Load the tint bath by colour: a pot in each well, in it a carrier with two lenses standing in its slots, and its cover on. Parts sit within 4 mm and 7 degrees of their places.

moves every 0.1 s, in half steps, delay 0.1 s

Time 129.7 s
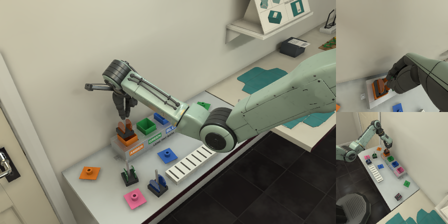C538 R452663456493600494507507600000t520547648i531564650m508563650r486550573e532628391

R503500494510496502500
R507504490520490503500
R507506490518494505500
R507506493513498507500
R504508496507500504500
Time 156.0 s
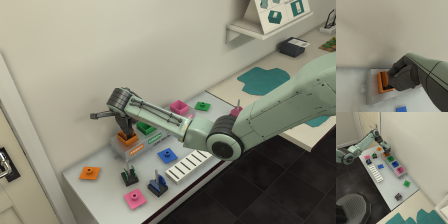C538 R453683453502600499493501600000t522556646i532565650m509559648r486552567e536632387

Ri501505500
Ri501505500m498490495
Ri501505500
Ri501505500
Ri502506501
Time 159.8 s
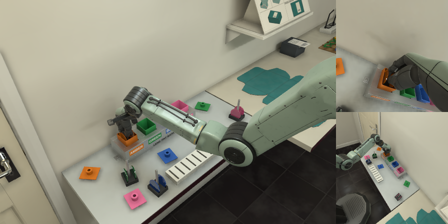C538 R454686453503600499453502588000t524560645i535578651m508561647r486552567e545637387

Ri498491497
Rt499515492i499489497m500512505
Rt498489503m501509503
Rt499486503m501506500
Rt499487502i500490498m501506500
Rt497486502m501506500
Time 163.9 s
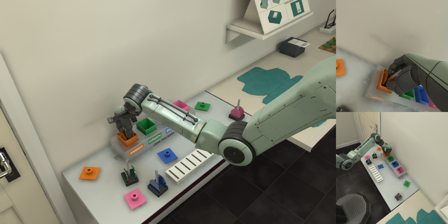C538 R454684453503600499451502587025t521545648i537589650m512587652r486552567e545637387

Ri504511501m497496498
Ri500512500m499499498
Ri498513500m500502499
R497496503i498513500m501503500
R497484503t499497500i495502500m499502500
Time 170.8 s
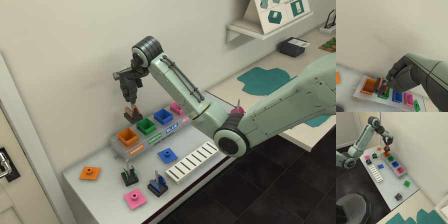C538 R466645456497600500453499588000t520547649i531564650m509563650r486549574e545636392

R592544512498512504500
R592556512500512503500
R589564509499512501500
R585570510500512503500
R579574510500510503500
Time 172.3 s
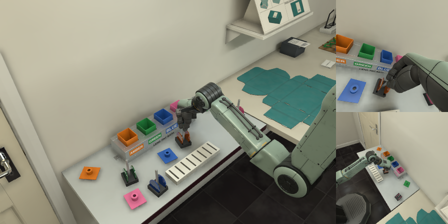C538 R510686462491600500472498596000t520547649i531564650m509562650r486549574e583652371

hold
hold
hold
R503500500501498501500
R504500502504496502500
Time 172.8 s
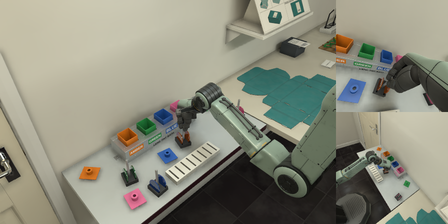C538 R510686462491600500471497596000t520547649i531564650m509562650r486549574e583652371

R500504500504496499500
R494508497506498494500
R493510496506500492500
R493508496503500492500
R496504498502500496500
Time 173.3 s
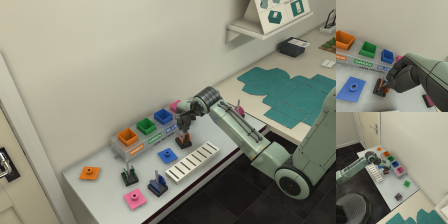C538 R510688461496600504469494595000t520547649i531564650m509562650r486549574e583652370

R500502500501500499500
hold
hold
R499508499r500500499
R499514499t500501499i500501499m500501499r500500501
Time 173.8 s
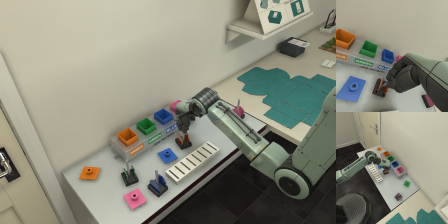C538 R510688461496600505469494595000t520547649i531564650m508562650r486549574e583652370

R500514497t500495500i500507501m500508500r500499504
R501512499t500491500i501509501m500511501r500499506
R500510500i500508500m500512501
hold
Rm500503500
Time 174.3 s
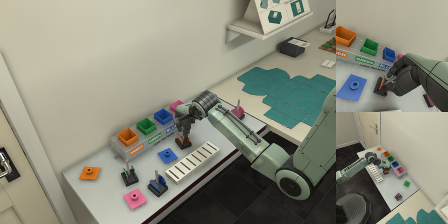C538 R510691461497600505469494595017t520538649i531574650m508575650r486548579e583652370

hold
hold
R500476500t500498500i500501500m500501500
R499450499t500494500i500505500m500504500
R497418500499502499500t500491500i500508500m500508500
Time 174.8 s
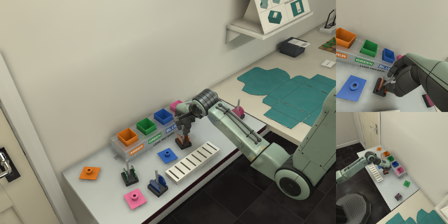C538 R510685461496600505469494595022t520536649i531577650m508577650r486548579e583652370

R493410501497502497500t500490500i500510500m500510500
R486482502493504496500t500489500i500511500m500511500
R480568502490506493500t500489500i500511500m500511500
R487588501493504496500t500489500i500510500m500510500
R496562501t500493500
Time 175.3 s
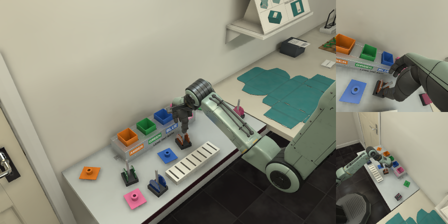C538 R506687461500600500472500596056t520519649i531594650m508594650r486548579e578651374

R501532499
hold
hold
hold
hold
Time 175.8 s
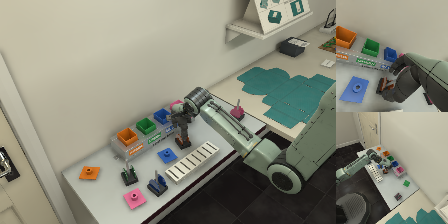C538 R507691461500600500472500596062t520516649i531596650m509597650r486548579e579651374

hold
hold
R501512501
R500526503
R500534503
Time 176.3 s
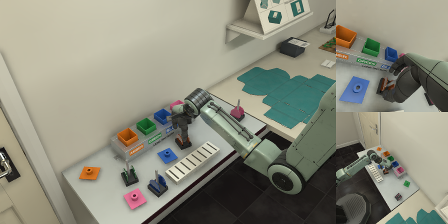C538 R507693461500600500472500596062t520516649i531596650m508597650r486548579e579651373

R499536501
R500534500
R500528500500498500500
R501516501
hold
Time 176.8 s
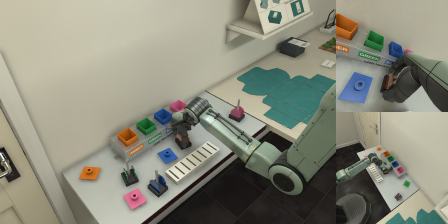C538 R507701462500600500472500596062t520516649i531596650m508597650r486548579e579652373

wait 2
Rt500506500i500496500m500496500
Rt500509500i500493500m500493500
Rt500511500i500490500m500490500
Rt500504500i500495500m500495500
Rt500498500i499500500m500495500
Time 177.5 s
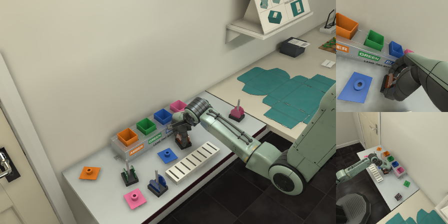C538 R507701462500600500472500596046t519524649i531590650m508588650r486548579e580652373

Rt500501500i499498500m500499500
Rt501507499i499496499m500498499r500500498
Rt501511498i500494499m500497499r500500496
hold
Rt501510498i500493499m500497499r500500496
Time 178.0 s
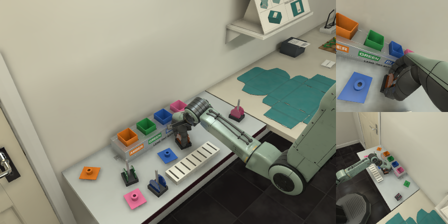C538 R507701462500600500472500596043t519525648i531590650m508584649r486548576e580652373

Rt501509499i499491499r500500497
Rr500500497
Rr500501497
R500488500
R500470500r500501497
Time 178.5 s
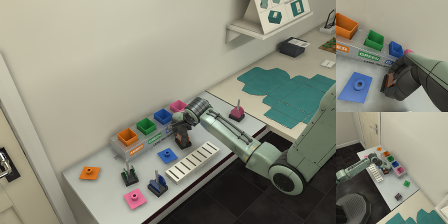C538 R507701462500600500472500596041t519526648i531590650m508582648r486549571e579652373

R500458497
R500456494496500498500r500501498
R500476494494500497500
R500512497r500502499
R500530500
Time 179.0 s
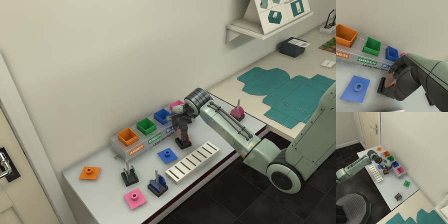C538 R507693461501600498472503596041t519526648i531590650m508582648r486551568e578651374

hold
R500504500
hold
hold
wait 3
R500498500499502496500
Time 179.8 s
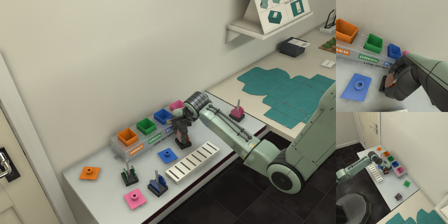C538 R507696461501600497472503596041t519526648i531590650m508582648r486552568e579651374

R500498497497504491500
R499502499
R497506500
hold
R501502499t503509499r500500499
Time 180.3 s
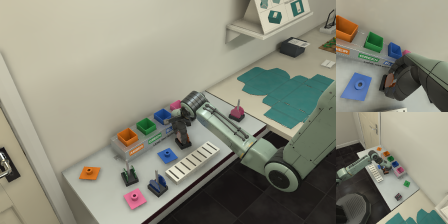C538 R507697461505600496474505596041t519526648i531590650m508582648r486552568e577651375

R500506500
R501510501
R503510503497500506500
R504510502494500511500
R506512503493500513500
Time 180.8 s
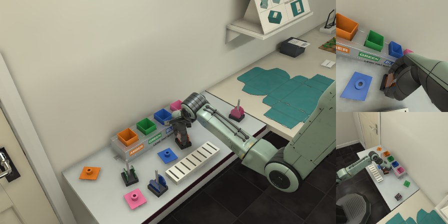C538 R507699461502600495473506596041t520526649i531590650m508582648r486552567e578651375

R506510503494500511500
hold
R500502500500500503500
hold
hold
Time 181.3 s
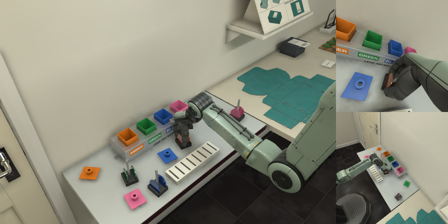C538 R507701461496600491473507596041t520526649i531590650m508582648r486552567e580651374

R501502499499500501500t501507499i499493499
R503502500497500503500t500502500i500498500
R501502501497500506500t500499500i500501500
R501502501497500506500m500501500
Rt500499500i500501500m500502500
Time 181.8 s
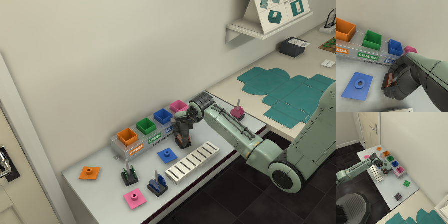C538 R508701461493599489473508596043t519524649i531591650m508582648r486552567e580651374

Ri500501500
Rt500497500i500503500m500504500
Rt500494500i500506500m500509501r500498504
R500498500t500492500i499506500m500512501r500497507
R500482500503500497500i499503500r500497508
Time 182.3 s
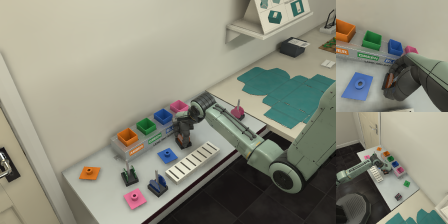C538 R508701461492599489472508596054t519520649i531596650m509589649r487550569e580651374

R499464499504500493500t500497500m500507501r500499507
R499440499503500494500i500499500m500503501r500500505
R503426503502500496500m500501501r500500503
R519446515509498495500r500500502
R538480525517496492500
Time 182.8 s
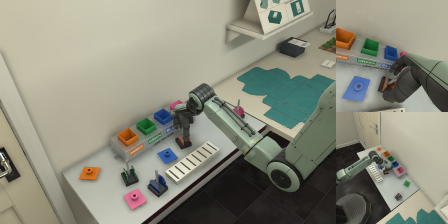C538 R509688462496600493473506596063t519515649i531597650m509598650r487548579e579651375

R532510519513496493500
R514526509
R503522503
hold
hold
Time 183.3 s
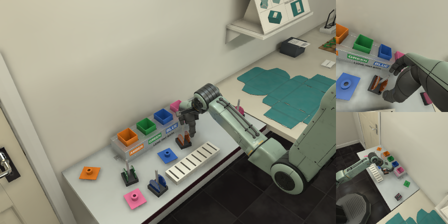C538 R514691465500600500471500596063t519515649i531597650m509597650r487548579e581652373

hold
hold
hold
hold
R500512500500502500500
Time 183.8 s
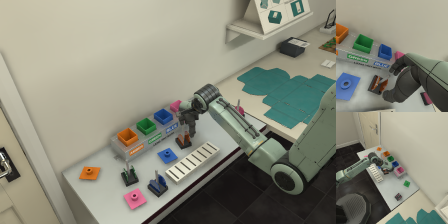C538 R514690465500600500471500596063t519515649i531597650m509597650r487548579e581652373

R501526499500504500500
R501534499500504500500
R501536499500504500500
R501534499500504500500
R501528499501504499500
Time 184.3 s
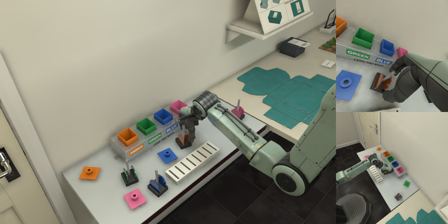C538 R514699465500600500474500597063t519515649i531597650m509597650r487548579e582652372

R500516500
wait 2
Rt500502500i500498500m500498500
Rt500505500i500495500m500494500
Rt500508500i500492500m500491500
Rt500510500i500490500m500490500
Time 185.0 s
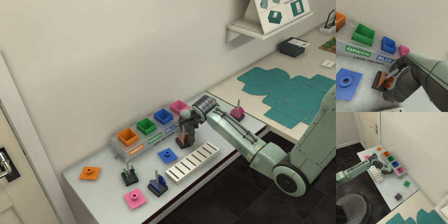C538 R514701465501600500475500597056t519518649i531594650m509593650r487548579e582652372

Rt500505500i500494500m500494500
Rt500499499i500498499m500499499
Rt501503499i500496499m500499499r500500499
Rt501508499i499495499m499498499r500500496
Rt501511499i499495499m499497499
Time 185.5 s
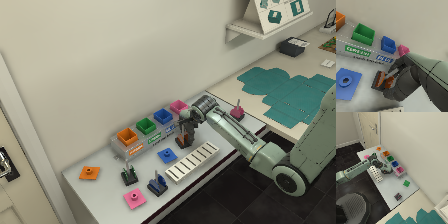C538 R514701465501600500475500597046t519522648i531588650m508586649r487549579e582652372

Rt501509499r500500496
Rt501510499i499492499m500497500r500500497
Rt501509499r500500497
Ri499490499m500498500r500501497
R500498500
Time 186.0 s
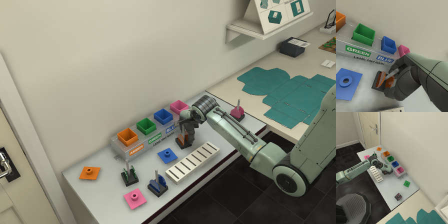C538 R514701465501600500475500597042t519525649i531589650m508581649r487549573e582652372

R500480500r500501497
R500460500
R497452497504500490500r500501497
R496460493508500482500
R494494494506500486500
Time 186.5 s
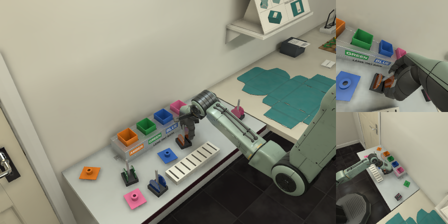C538 R514693465505600503475499597041t519525649i531589651m508581649r486550568e580652373

R496528498
R500528500
hold
R500500500500498500500
hold
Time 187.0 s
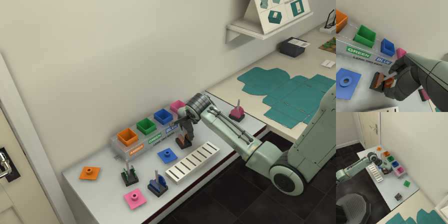C538 R514696464510599505475498597041t519525649i531589651m508581649r486551568e580652373

R500500500500500500500
R500500500
hold
Rt503509499r500501499
hold
hold
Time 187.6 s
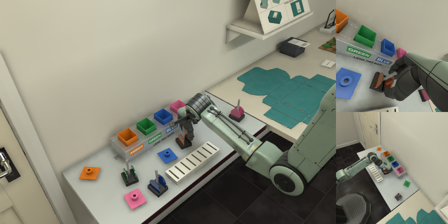C538 R514696464510599505475498597041t519524649i531589651m508581649r486551567e580652373

R500504500499502501500
R501508501497504503500
hold
R499502501
R499504501
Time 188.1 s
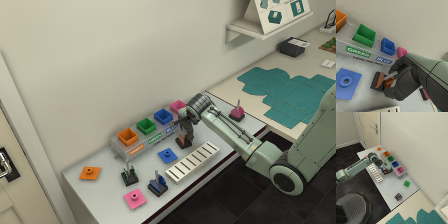C538 R514697464508600503477499597042t520524649i531589651m508581649r486552567e580652373

R500508500501500501500
R503510500498500507500
R506512500494500511500
R506510503493500513500
R506510503494500511500
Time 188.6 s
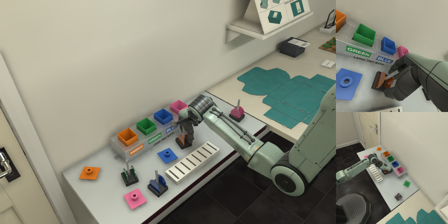C538 R514700465503600501477500597042t520524649i531589651m508581649r486552567e581652372

R501506501497500508500
hold
hold
R501502499t501507499i499493499
Rt500502500i500498500
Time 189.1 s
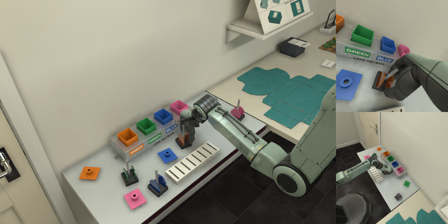C538 R514701465498600498477501597042t520524649i531589651m508581649r486552567e582652372

R500502500t500499500i500501500
Rm500501500
Rt500499500i500501500m500502500
Ri500501500m500502500
Rt501497500i500503500m500504500
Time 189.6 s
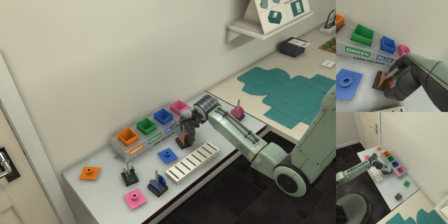C538 R515701465498600498477501597045t519523649i531591651m508582649r486552567e582652372

Rt500494500i500505500m500509501r500499504
R500498500t500492500i500507500m500512501r500498506
R500484500t500495500i500504500m500510501r500499507
R500466500t500498500i500501499r500499507
R499442499r500499506
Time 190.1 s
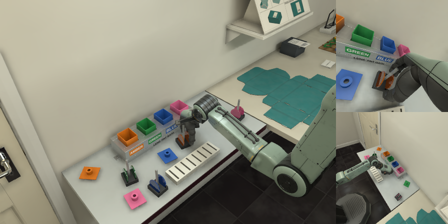C538 R515699465498600499477501597062t519515649i531597651m508595650r486550574e582652372

R494426497r500499504
R476444484502496496500r500499502
R458478474503494494500
R465510478r500500501
R486528491
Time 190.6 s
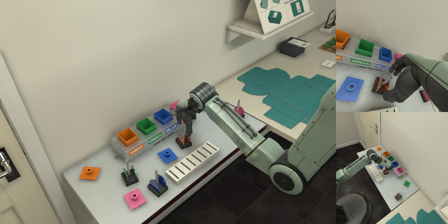C538 R509687461500600500474500597063t519515649i531597650m508596650r487548579e579651373

R499524499
hold
hold
hold
hold
